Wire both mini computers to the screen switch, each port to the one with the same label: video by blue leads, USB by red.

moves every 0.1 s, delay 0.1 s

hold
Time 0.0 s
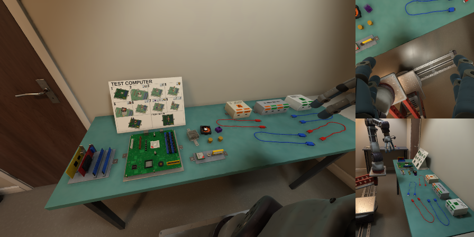C538 R607541311511597520598493480126t518426647i518574647m482574647r482426647e524472241 E490539

E496502
E489505
E486506
E489505
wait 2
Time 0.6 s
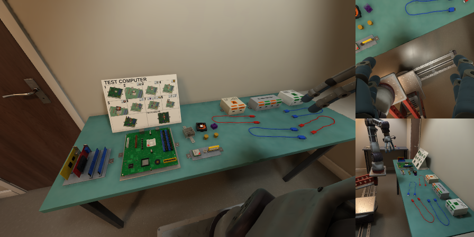C539 R603540316510597520599493484126t518426647i518574647m482574647r482426647e524471242 E487540

hold
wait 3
B500499500
B500495500
B500489500
B500481500
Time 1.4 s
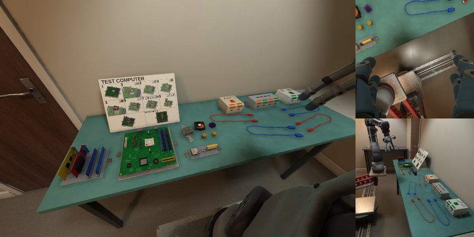C539 R602540317510597521599493485126t518426647i518574647m482574647r482426647e523471242 E487540

B500473500
B500466500
B500460500
B501454500
B501449500
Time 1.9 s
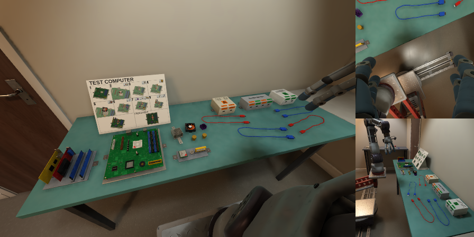C539 R602540317510597521599493485126t518426647i518574647m482574647r482426647e524471243 E487540

B500444500
B500439500
B500435500
B500431500
B501429500
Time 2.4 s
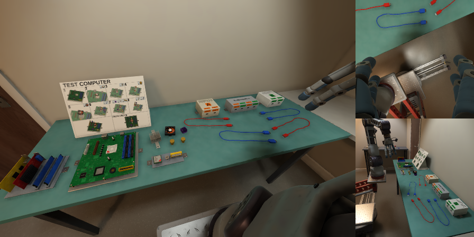C539 R602540317510597521599493485126t518426647i518574647m482574647r482426647e520471242 E487540

B501428500
B500427500
B500426501
B501427501
B501428500
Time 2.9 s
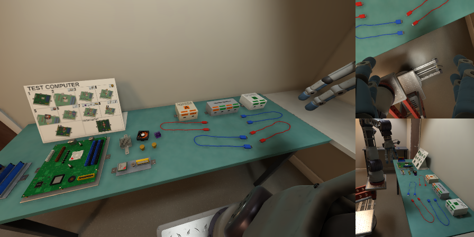C539 R602540317510597521599493485126t518426647i518574647m482574647r482426647e520471242 E487540

B500430500
B500433500
B500437500
B500441500
B500445500
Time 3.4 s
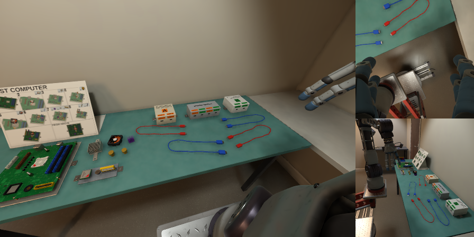C539 R602540317510597521599494485126t518426647i518574647m482574647r482426647e520471242 E487540

B500450500
B501456500
B501463500
B500470500
B499477500
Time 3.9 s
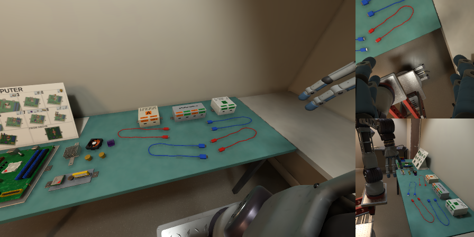C539 R602540317509597521599494485126t518426647i518574647m482574647r482426647e522471242 E487540

B500484500
B501491500
hold
hold
hold
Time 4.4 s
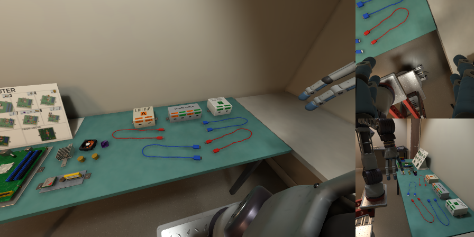C539 R602540317510597521599493485126t518426647i518574647m482574647r482426647e524471243 E487540

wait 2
R500499500
Re498506501
R500500500e498510502
R500501500e498509502
hold
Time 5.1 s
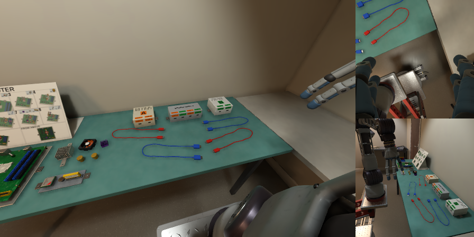C539 R602538316509597521599494485126t518426647i518574647m482574647r482426647e523471242 E487540

R500500500
hold
hold
R496503507500498499500t500501500
R490507516500495498500t500504500i500496500m500496500r500504500
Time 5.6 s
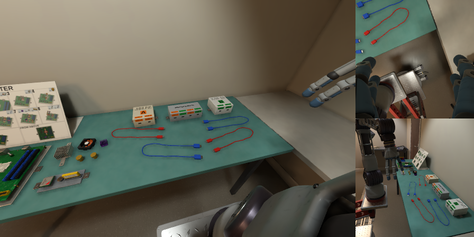C539 R602537316510597521599493485126t518426647i518574647m482574647r482426647e523471242 E487540

R480514528500490495500t500507500i500493500m500493500r500507500
R473519536501484493500t500510500i500490500m500490500r500510500
R467524538502479492500t500510500i500489500m500489500r500510500
R464526536503477492500t500509500i500489500m500489500r500511500
R461527533502474493500t500506500i500489500m500489500r500511500
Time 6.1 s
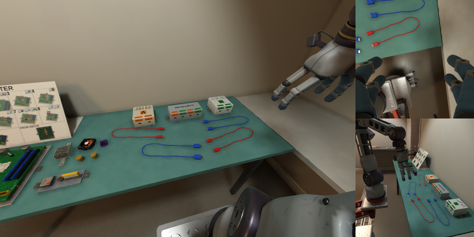C539 R589547333515596525598482511107t518439647i518561647m482561647r482438647e528471238 E487540

R460528529501472495500t500505500i500489500m500489500r500511500
R459530524500471496500t500505500i500489500m500489500r500511500
R458531520500471496500t500506500i500489500m500489500r500511500
R457532516499470496500t500508500i500489500m500489500r500511500
R456533512499470496500t500508500i500489500m500489500r500511500
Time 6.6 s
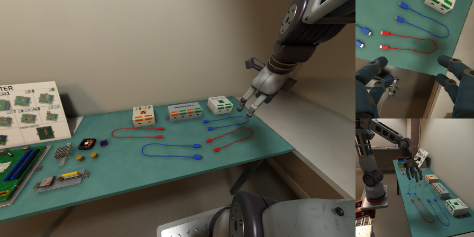C539 R569561345510594531581474553084t518447647i518547647m482547647r482453647e536470240 E487540

R456534508499471496500t500509500i500489500m500489500r500511500
R456535504499471496500t500509500i500488500m500488500r500512500
R456536501498472497500t500509500i500495500m500495500r500505500
R456537499496473498500t500509500i500495500m500495500r500505500
R456539496494476499500t500509500
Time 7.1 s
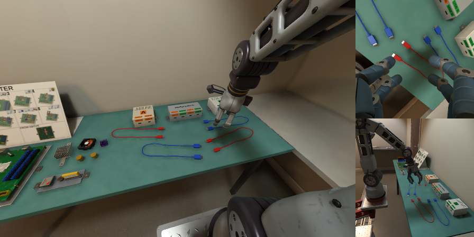C539 R543581349501595531537471588054t518461647i518531647m482531647r482468647e542469248 E487540

R457541493493479499500t500505500
R461541491495484500500t500506500
R468540491498490500500t500505499i500493498m500493498r500507498
R479531494t500503500i500499500m500499500r500501500
R490521496500499501500
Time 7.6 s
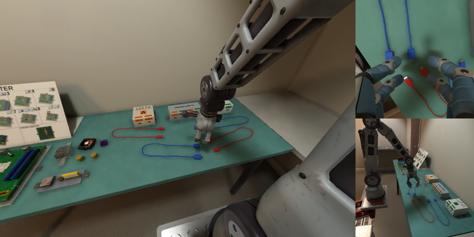C539 R523602344495597522509478597039t518471647i518527646m482527646r482473646e540469268 E487540

R497510498
Ri500502500m500502500
hold
R500500500
R499501501t500503500i500497500m500497500r500503500
R498506503499499500500t500504499i500495499m500495499r500505499
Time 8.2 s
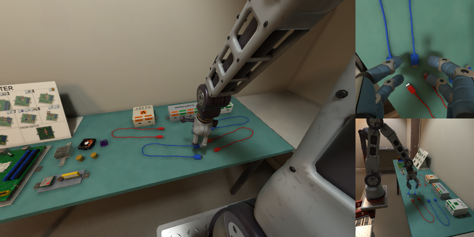C539 R521606344495597522509478597041t518471647i518529647m482529647r482472647e539469273 E487540

R497511507497499499500t500512497i500484496m500484496r500516496
R496518510493499498500t500501500i500498500m500498500r500501500
R495523511489499497500
R495526510487498497500
R497526507488499497500
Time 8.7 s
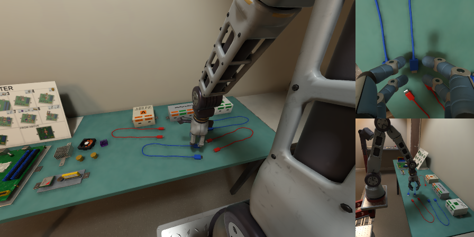C539 R520613347497599513507488599029t518477646i518522646m482522646r482478646e535473287 E487540

R498525504492499498500r500499500
R499522502496500499500t500502500i500498500m500498500r500502500
R500516501t500506500i500495500m500495500r500506500
R500510500t500509500i500491500m500491500r500509500
Rt500511500i500489500m500489500r500511500
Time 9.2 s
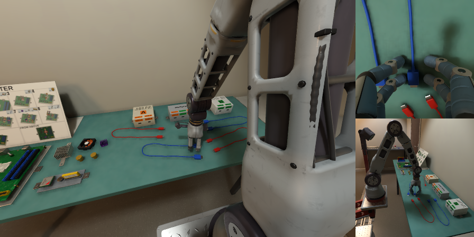C539 R519625349500600500505500600030t518477647i518523646m482523646r482477647e530479304 E487540

Rt500508498i500489497m500489497r500512497
R500501499t500522490i500470485m500470485r500531485
R500496500501500500500t500530481i500459471m500456470r500545469
R500488499505500502500t500525484i500467476
R501482499509500503500t500519489i500475484m500462477r500540476
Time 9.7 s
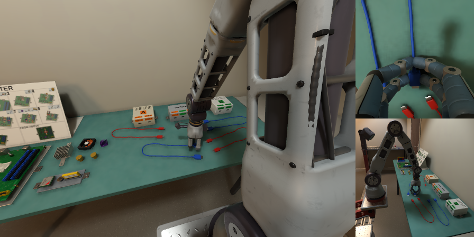C539 R519625349500600500505500600000t518494643i518504641m482515646r482484646e530479303 E487540

R501481499510500503500t500516491i500478487m500465480r500537479
R500485499507500502500
R500492499504500501500m500465481r500536480
R500497500t500516491i500478487m500466481
Ri500479488r500535481
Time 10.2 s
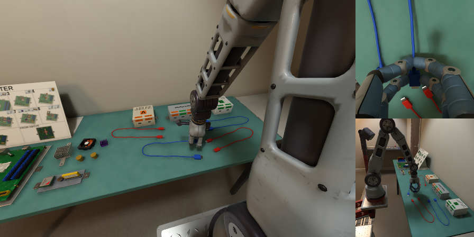C539 R519617349496599513506487599000t518494643i518504641m482515646r482484646e534474291 E487540

Rt500515492m500467482
Ri500480488r500534482
hold
R496499501500499499500t500522486i500470479m500458472r500544472
R488495503500497499500t500527482i500465473m500453465r500549464
R478492504502491500500t500527481i500464472m500452464r500550463
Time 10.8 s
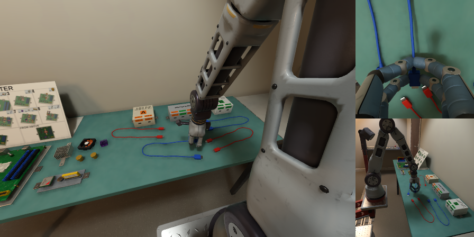C539 R518617349496599514505487599000t518494643i518504642m482514646r482484646e533474291 E487540

R467490506504482500500t500527481i500464471
R462491506506474499500
R462493505507470499500
R464494505507469499500
R465496505506469498500
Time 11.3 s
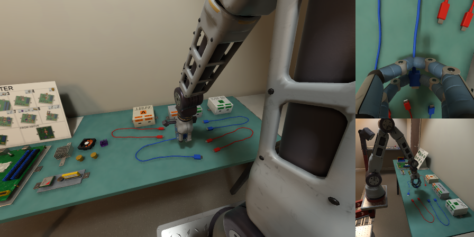C539 R504613351493598519476480595000t518494643i518504642m482514645r482485646e529474288 E487540

R466497504505468496500
R467498505505468496500
R468499505505468496500
R468499505506468496500
R467500505506468495500
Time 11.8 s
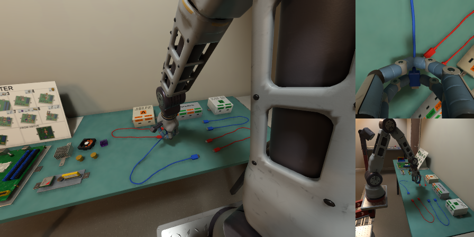C539 R485611354487596523427475563000t518494643i518504642m482514645r482485646e523475290 E487540

R467501506505469495500
R466502507502469494500
R465503508498470491500
R463505509494472489500
R462507512490474487500
